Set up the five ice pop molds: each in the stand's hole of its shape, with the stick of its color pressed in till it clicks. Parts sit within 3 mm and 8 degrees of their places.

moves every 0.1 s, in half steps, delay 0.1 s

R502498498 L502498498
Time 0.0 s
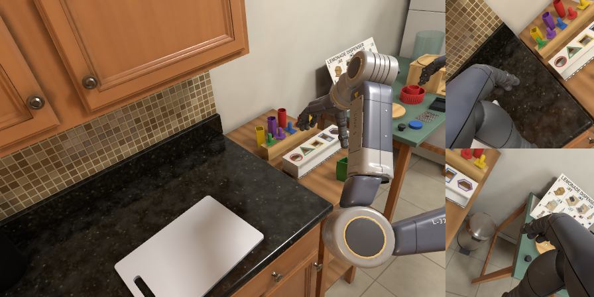C536 R659631475500600500452500588096t515488623i521606624m504606625r487607622l472604602e738622447 L551619413500600500548500412096t515512623i521394624m504394625r487393622l472396602e540612329

B501500504
B502502513
R500500498 B505504526
B507506538
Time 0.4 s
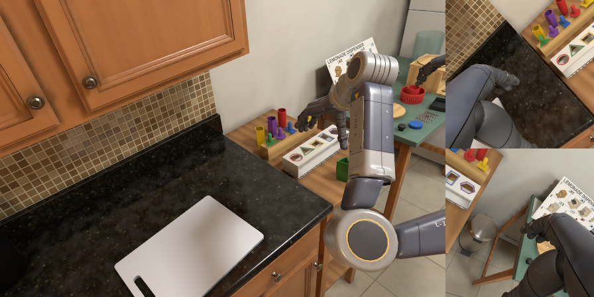C536 R653631475499600500449500586096t515488623i521606624m504606625r487607622l472604602e733622450 L548618409500600500551500414096t515512623i521394624m504394625r488393622l472396602e540612324

B509507550
B511508559
L499500496 B512509566
B513511571
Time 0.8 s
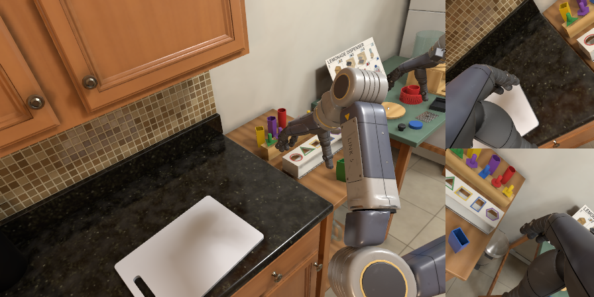C536 R628632473500600500437500577096t515488623i521606624m504606625r487607622l472604602e715622459 L534619392500600500563500423096t515512623i521394624m504394625r487393622l472396602e538612310

B513511575
B513511575
B513511573
B513510569
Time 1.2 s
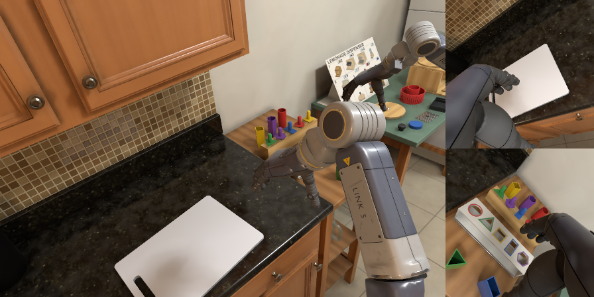C536 R587631460500600500419500559096t515488623i521606624m504606625r487607622l472604602e671622469 L516619358500600500581500441096t515512623i521394624m504394625r487393622l472396602e542612277

B511509563
B509508554
B508506544
B506504532
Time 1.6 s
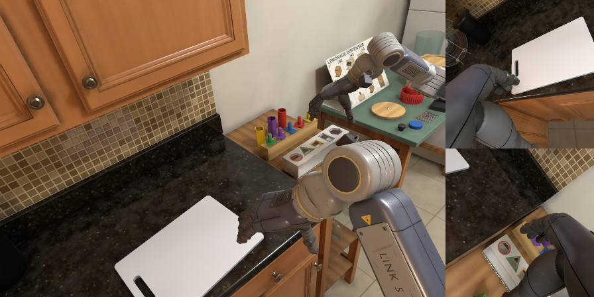C536 R562631446500600500410500544096t515488623i521606624m504606625r487607622l472604602e643622469 L510619333500600500590500456096t515512623i521394624m504394625r487393622l472396602e549612258

B504503520
hold
hold
hold
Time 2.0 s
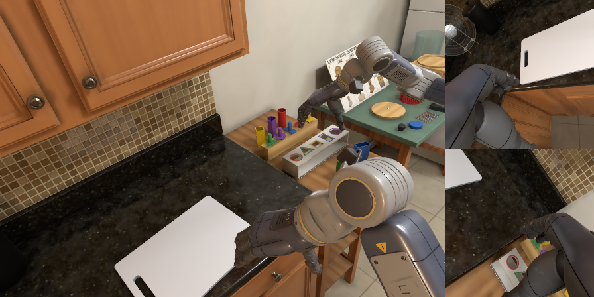C536 R557631442500600500409500541096t515488623i521606624m504606625r487607622l472604602e637622468 L509619328500600500591500459096t515512623i521394624m504394625r487393622l472396602e550612254

hold
hold
hold
hold
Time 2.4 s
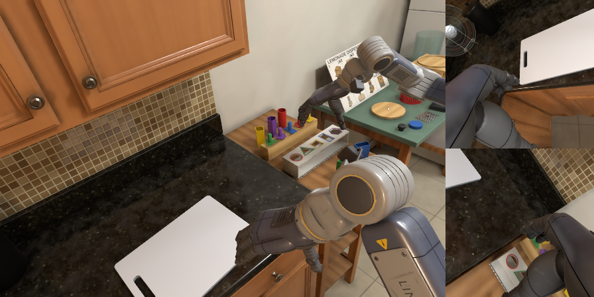C536 R557631443500600500409500541096t515488623i521606624m504606625r487607622l472604602e637622468 L509619328500600500591500459096t515512623i521394624m504394625r487393622l472396602e550612254

Rr500498500
Ri501500500m501500500r500475500l501490505
Ri502500500m502500500r501445484l504460505
Rr502440459l507438484
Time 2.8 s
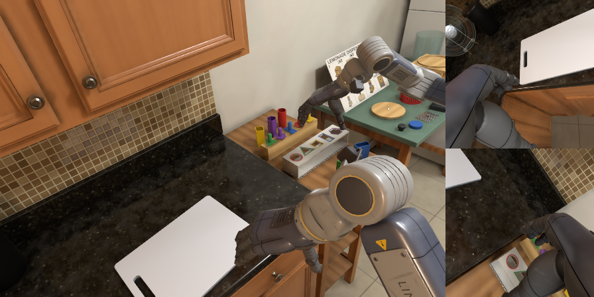C536 R557631443500600500409500541096t515488623i522605624m505606625r488580621l473591608e637622468 L509619328500600500591500459096t515512623i521394624m504394625r487393622l472396602e550612254

Ri502500500r503460446l506447457
Rr501486460l503474455
Rr501498482l500497472
Rr500500495l500500493
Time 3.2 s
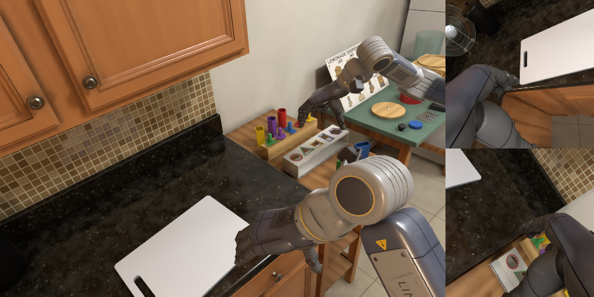C536 R557631443500600500409500541096t515488623i524605624m506606625r490540568l479538566e637622468 L509619328500600500591500459096t515512623i521394624m504394625r487393622l472396602e550612254

R506504501500498500500t500505501i500492501m500495500l501500496
R521530508500492500500t500512501i500485501m500488500
R535558518500486500500i500486501m500488500
R544576523500482500500t500513500i500489500m500488500
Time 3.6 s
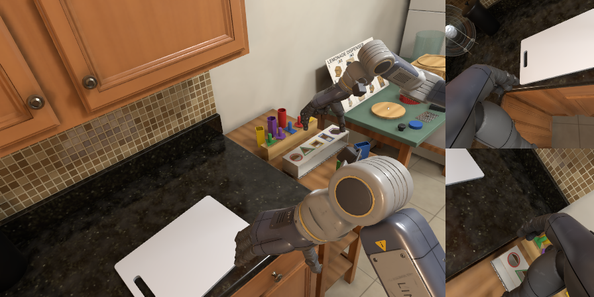C536 R561638445500600500407500536081t515498624i524592626m506596625r490540566l479539560e643628468 L509619328500600500591500459096t515512623i521394624m504394625r487393622l472396602e550612254

R552586525500480500500t500511500i500496500m500489500e585578483
R554590526500478500500t500507500i500496500m500495500e592576472
R552588525500478500500t500504500i500497500m500495500e587574463
R550588525500478500500t500504500i500498500m500499500e579570453
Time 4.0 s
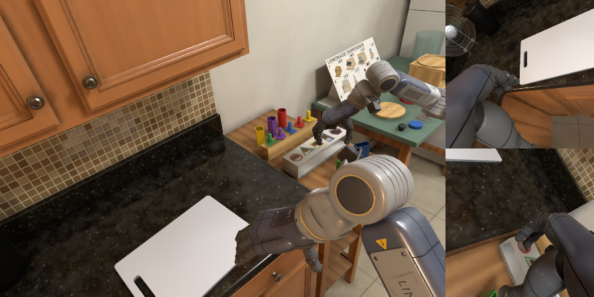C536 R572658451500600500402500521064t515507624i524586626m506587625r490540566l479539560e663645462 L509619328500600500591500459096t515512623i521394624m504394625r487393622l472396602e550612254

R548584524500480500500t500509500i500497500m500496500r500501498l500501498e570562449
R541568521500484500500t500503500i500499500m500499500r500501500l500501500e554546456
R530548514500488500500t500498500r500500501e536530467
R515524505i500501500l500500501e516514483
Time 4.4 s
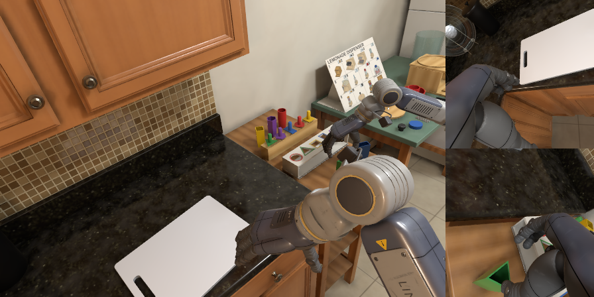C536 R580673455500600500400500508057t515512624i524584626m506585625r490541565l479540559e675656453 L509619328500600500591500459096t515512623i521394624m504394625r488393622l472396602e550612254

Re503502496
hold
R502498500
R502502500t500506500i500496500m501495500
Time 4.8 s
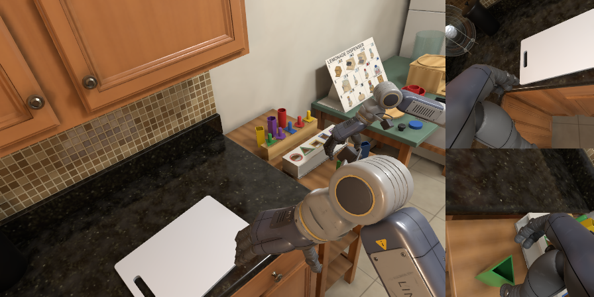C536 R580674455500600500400500508061t515509624i524585626m506585625r490540566l479539560e676656452 L509619328500600500591500459096t515512623i521394624m504394625r487393622l472396602e550612254

R504514499
R505528497502500500500i500496500m500495500
R503534496t500504500i500495500m500495500
R503534496t500504500i500495500m500495500
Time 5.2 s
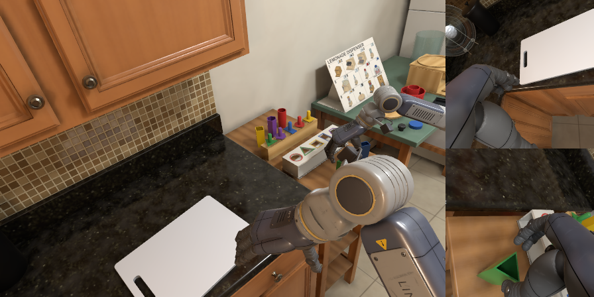C536 R581679455500600501400500508050t515515624i524580626m506579625r490540566l479539560e677659449 L509619328500600500591500459096t515512623i521394624m504394625r487393622l472396602e550612254

R502528498i500495500m500495500
R500518500t500504500i500494500m500495500
Rt500504500i500494500m500495500
R502500498t500504500i500494500m500495500
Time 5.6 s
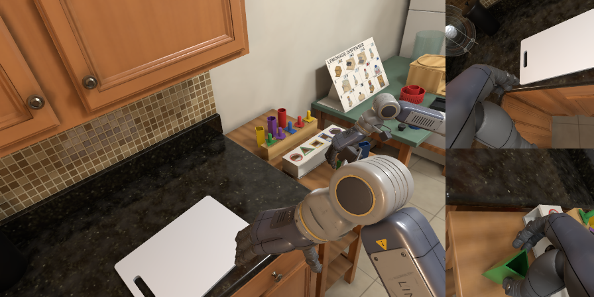C536 R580684455500600500400500508040t515519624i524574626m506574625r490540566l479539560e678662447 L509619328500600500591500459096t515512623i521394624m504394625r487393622l472396602e550612254

Rt500504500i500494500m500495500
Rt500504500i500494500m500495500
Rt500504500i500494500m500495500
Rt500499500i500494500m500495500
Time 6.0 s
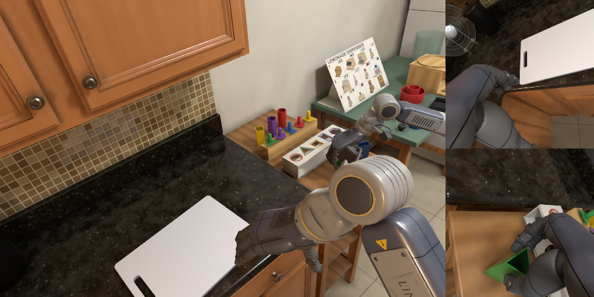C536 R581683455500600500400500508030t515522624i524567626m506568626r490540566l479539560e678662446 L509619328500600500591500459096t515512623i521394624m504394625r487393622l472396602e550612254

Rt500499500i500499500m500494500
Rm500494500
Rm500494499
Rm500493499
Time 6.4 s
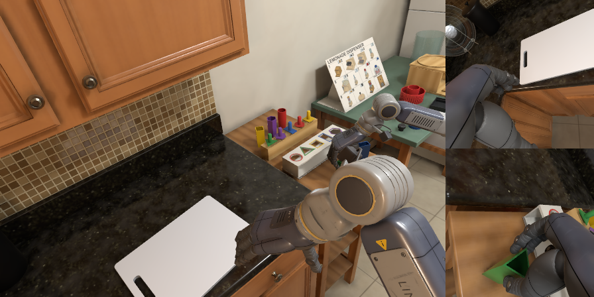C536 R581683455500600501400500508029t515520625i524565626m506563626r490540566l479539560e678662447 L509619328500600500591500459096t515512623i521394624m504394625r487393622l472396602e550612254

Rm500493499
R502492500t500505499i500497499m500498499
R499468504500504500500t500510498i499494498m500498498r500500499l500500499
R494444507500508500500t500516497i499492498m500496497r500500497l500500497e484468538
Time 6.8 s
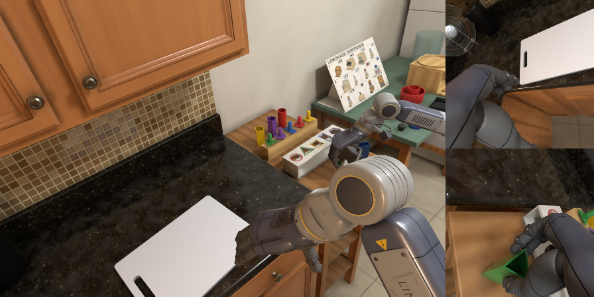C536 R580680456500600501400500509027t515520624i524565626m506560626r490540566l479539560e677661448 L509619328500600500591500459096t515512623i521394624m504394625r487393622l472396602e550612254

R482438519500518500500t500514497l501500497
R471444533500528500500t500511498i499495499r500500497
R463454541500534502500r500500497l501501498
R462462543500538502500l501500498
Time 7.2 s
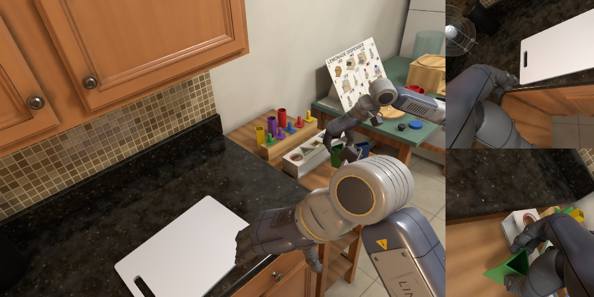C536 R575670461500600500403500524025t515522624i524564626m507561625r490540563l479539557e672654455 L509619328500600500591500459096t515512623i521394624m504394625r487393622l472396602e550612255

R464466544500538500500t501510498i499494498r500500497l500500498
R463466541500536500500r500500497l500500498e451462529
R463466541502536500500
R462466543502538500500r500501497l500501498
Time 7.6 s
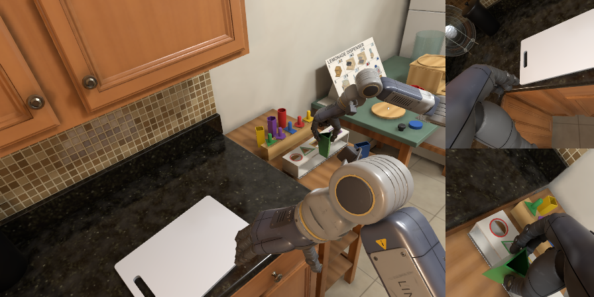C536 R567662470500600500413500550025t515522624i525564625m507560625r490540560l479540554e661647462 L509619328500600500591500459096t515512623i521394624m504394625r487393622l472396602e550612254

R462468543500538500500
R463476541500536500500
R466492538502534500500i498495499r500501499l500501498
R473510533502530500500
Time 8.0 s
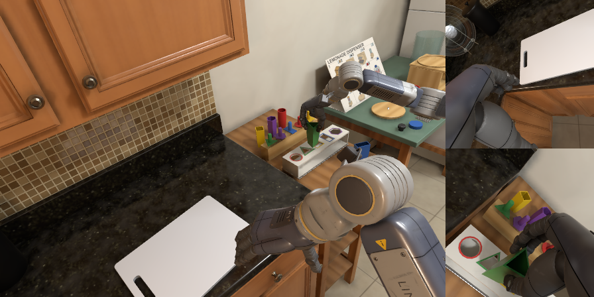C536 R558657480500600499431501572025t515522624i525564625m507560625r490541557l479541552e649640465 L509619328500600500591500459096t515512623i521394624m504394625r488393622l472396602e550612254

R483532521502518500500e482500498
R494542509502508500500r499501499
R502528502
hold
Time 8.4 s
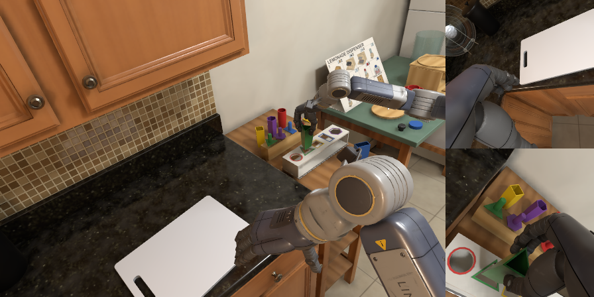C536 R554664484500600500440500580026t516522624i524564626m506560625r490542556l478542551e644640465 L509619328500600500591500459096t515512623i521394624m504394625r487393622l472396602e550612254

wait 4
R502498498
hold
hold
R504512499
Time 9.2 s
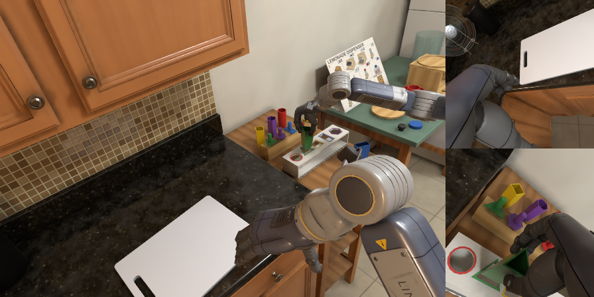C536 R554664484500600500440500580026t516522624i524564626m506560625r490542556l478542551e644640465 L509619328500600500591500459096t515512623i521394624m504394625r488393622l472396602e550612254

R506530499498500502500
R506546499
R504554501500500500500
R502556498
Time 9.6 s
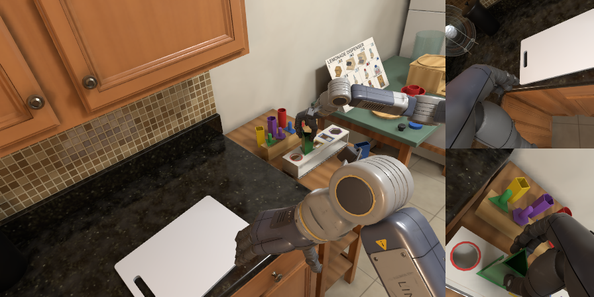C536 R555673484500600499440500580025t516522624i524565626m506560625r490542556l478542551e647646462 L509619328500600500591500459096t515512623i521394624m504394625r487393622l472396602e550612254

R502548498
R502528498e505508495
R502508498t500510498m500497499r500501500
hold
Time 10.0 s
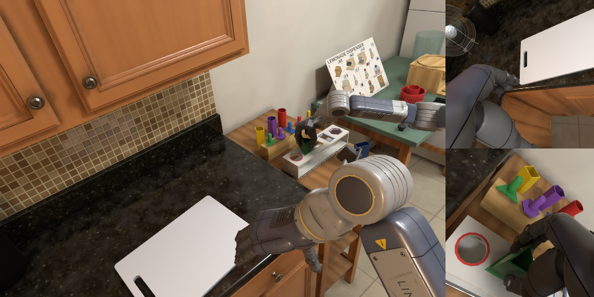C536 R555680484500600500440500580025t516522624i524565626m506560625r490542556l478542551e648649461 L509619328500600500591500459096t515512623i521394624m504394625r487393622l472396602e550612254

hold
R502490498
R502482498
R502484498
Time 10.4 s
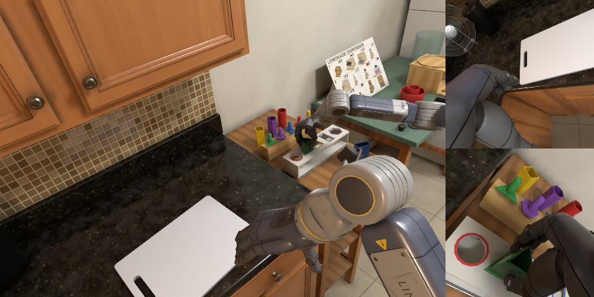C536 R555678484500600500440500580025t515522624i524565626m506560625r490543556l478542551e648648461 L509619328500600500591500459096t515512623i521394624m504394625r487393622l472396602e550612254

hold
hold
hold
R500500500500496500500
R500500500500492500500
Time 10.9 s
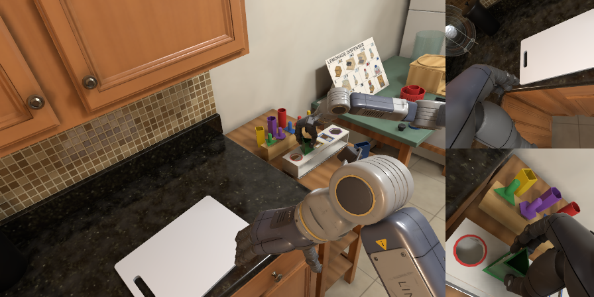C536 R555677484500600500440500580025t515522624i524565626m506560625r490543556l478542551e648648461 L509619328500600500591500459096t515512623i521394624m504394625r487393622l472396602e550612254

R502504500
R502510498
R502514498
R502512498
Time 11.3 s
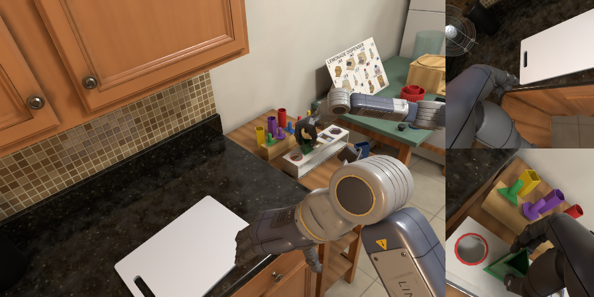C536 R555679484500600500437500578025t515522624i524565626m506560625r490543556l478542551e648648461 L509619328500600500591500459096t515512623i521394624m504394625r487393622l472396602e550612254

R502506500
hold
hold
hold
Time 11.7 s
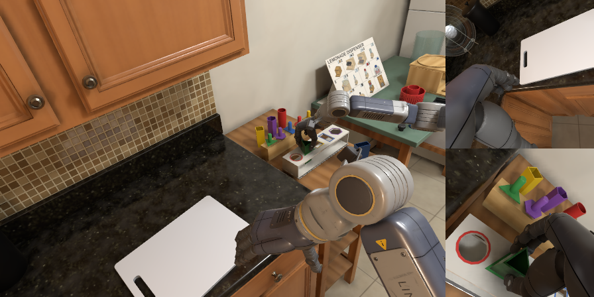C536 R555681484500600500437500578025t515522624i524565626m506560625r490543556l478542551e649649461 L509619328500600500591500459096t515512623i521394624m504394625r487393622l472396602e550612254

R502504498t500505499i499497499m500498499
R502508498t499500500i500499500m500499500
R502506498t500498500i500502500m500502500
Rt500497500i500503500m500503500
Rt500496500i500504500m500505500
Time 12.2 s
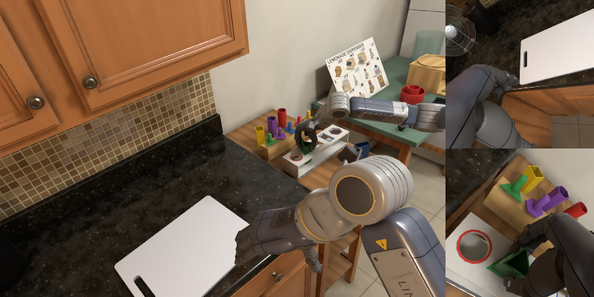C536 R555682484500600500437500578028t515520624i524566626m506561625r490543556l478542551e649650460 L509619328500600500591500459096t515512623i521394624m504394625r488393622l472396602e550612254

R500496498t500493500i499510500m500513500r500499502l500499501
R500470498t500486500i499517499m500523499r500498504l501497503
R504440499500498500500t500482500i499521499m500525500r500499503l501498505e492470517
R515432497500492500500t500487500r500499506e505468517
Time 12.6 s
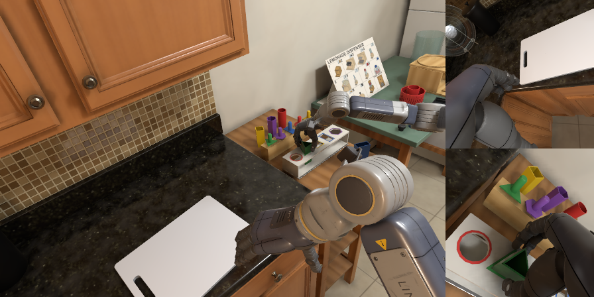C536 R555680484500600500437501578046t515513624i524576626m506574625r490542558l478540552e648649461 L509619328500600500591500459096t515512623i521394624m504394625r487393622l472396602e550612254

R528442494500484500500t500496500i500508500l500500502e520478512
R541462490500476500500r500499505l500501503e542494505
R551480490500468500500l500500503e556504497
R557494489500464500500e561514490
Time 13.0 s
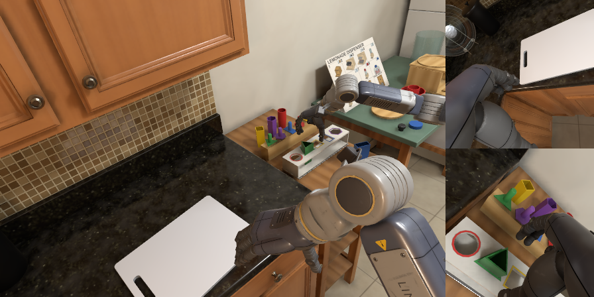C536 R562667482500600500427500568073t515503624i523591625m506591625r490540564l478540557e657645463 L509619328500600500591500459096t515512623i521394624m504394625r487393622l472396602e550612254

R558504488500464500500r500500501e562518484
R558508488498466500500l501500501e559518482
R558508488498466500500e555516479
R556510487500464500500e552516476
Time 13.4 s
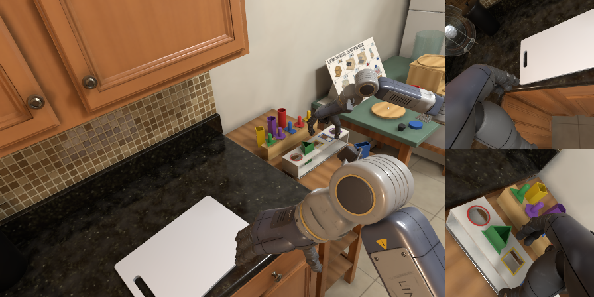C536 R574668480500600500411500546073t515503624i523591625m506591625r490540566l479539559e670649459 L509619328500600500591500459096t515512623i521394624m504394625r487393622l472396602e550612254

R556510487500464500500e548514475
R558510488500464500500e544514476
R558510488500464500500e540512476
R557508489500466500500
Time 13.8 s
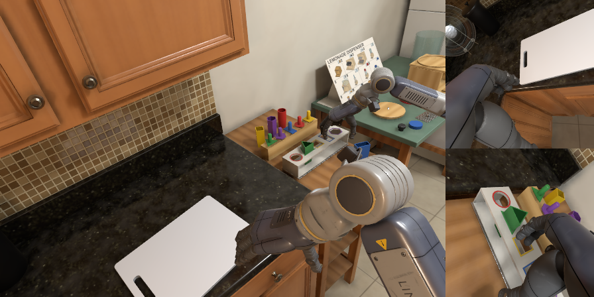C536 R586671478500600500402500520073t515503624i523591625m506591625r490540566l479539559e681652453 L509619328500600500591500459096t515512623i521394624m504394625r487393622l472396602e550612254

R555508489500466500500
R556510487500464500500
R553508489500466500500
R545506491498474498500
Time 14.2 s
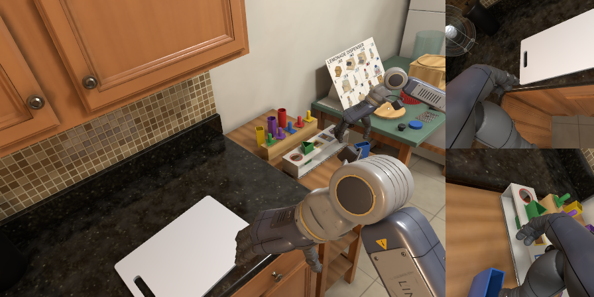C536 R597672476499600500400499497073t515503624i523591625m506591625r490540566l479539559e686654449 L509619328500600500591500459096t515512623i521394624m504394625r487393622l472396602e550612254

R532504492498480498500
R517502495500488500500
hold
hold
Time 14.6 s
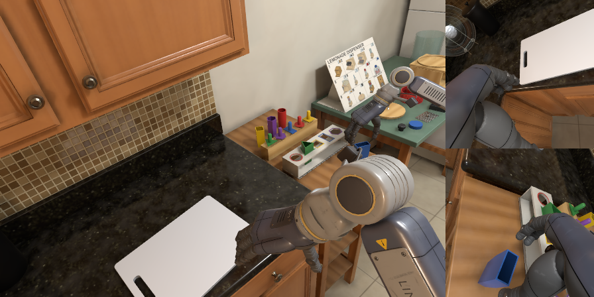C536 R604674474500600500402500482073t515503624i523591625m506591625r490540566l479539559e689655447 L509619328500600500591500459096t515512623i521394624m504394625r487393622l472396602e550612255

R502514500t500505500i500496500m500496500
R502528500500500498500i500495500m500495500e504506493
R502536498t500505500i500495500m500495500
R502534498t500505500i500495500m500495500
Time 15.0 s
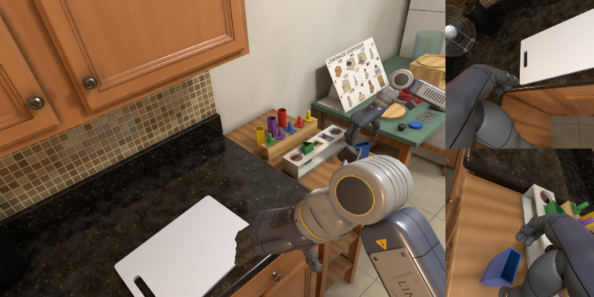C536 R604677474500600500402500482067t515506624i523588625m506588625r490540566l479539559e689655446 L509619328500600500591500459096t515512623i521394624m504394625r487393622l472396602e550612255

R502528498t500505500i500495500m500495500
R502520498i500495500m500495500
Rt500504500i500495500m500495500
Rt500504500i500495500m500495500
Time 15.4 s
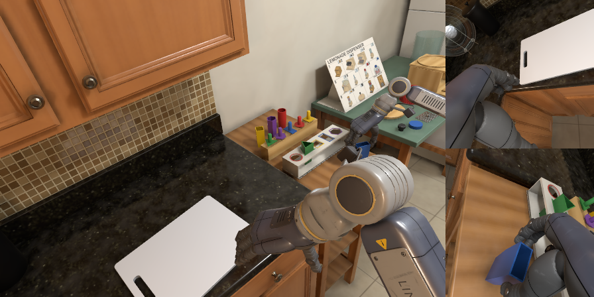C536 R604683474501600500402501481055t515512624i523582625m506582625r490540566l479539559e689658443 L509619328500600500591500459096t515512623i521394624m504394625r487393622l472396602e550612254

R502498500t500504500i500495500m500495500
Rt500504500i500495500m500495500
Rt500499500i500495500m500499500
Rt500503500i500499500m500499500
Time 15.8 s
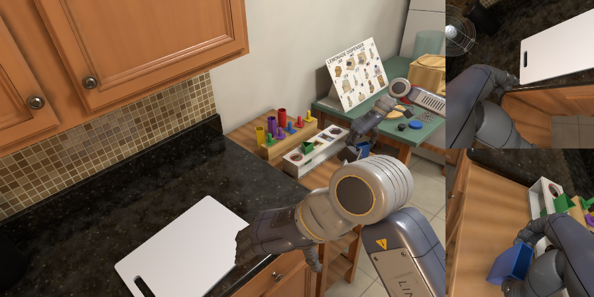C536 R604684475501600500402501481047t515514624i523577625m506577626r490540566l479539559e689659443 L509619328500600500591500459096t515512623i521394624m504394625r487393622l472396602e550612254

Rt500509499i500498500m500497499r500500498l500500499
R500494498t501516498i500496499m500494498r500500497l500500497
R500470500500502500500t501514498
R497446504500506500500t501514498i499493499m500492498r500500497
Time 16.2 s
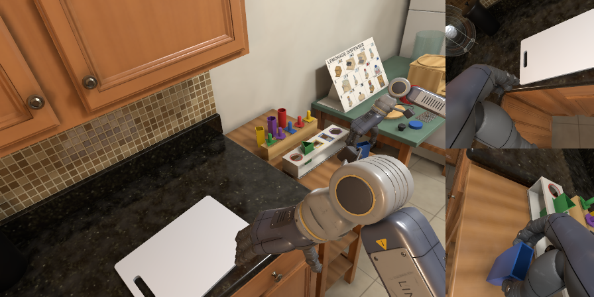C536 R604683475501600500402501482046t515515624i524577626m506577625r490540565l479539558e689658443 L509619328500600500591500459096t515512623i521394624m504394625r487393622l472396602e550612254

R487442512500516500500r500500497l501501498
R479450520500526500500l501501498e494472529
R474460525500534500500r500500497l501501498e492474527
R474468527500536502500l500500498
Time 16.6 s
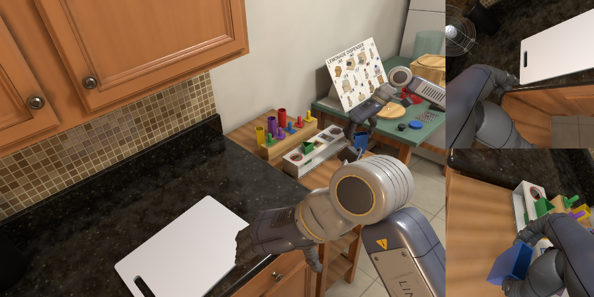C536 R601671478501600500400501496045t515516624i523576625m506576625r490540561l479540555e687652450 L509619328500600500591500459096t515512623i521394624m504394625r487393622l472396602e550612255

R474472527502536502500r500501497l500500498
R474474527502538500500
R474474527500538500500r500501498l500501498
R474474527500536500500
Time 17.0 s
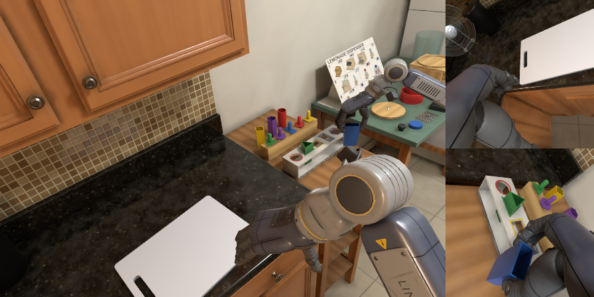C536 R594665484500600500403500525045t515516624i523576625m506576625r490541558l479540553e683648455 L509619328500600500591500459096t515512623i521394624m504394625r488393622l472396602e550612255

R474474527502536500500i500493499r500501498
R474474527502536500500e474470527
R474474527500538500500
R474474527500538500500r499502499
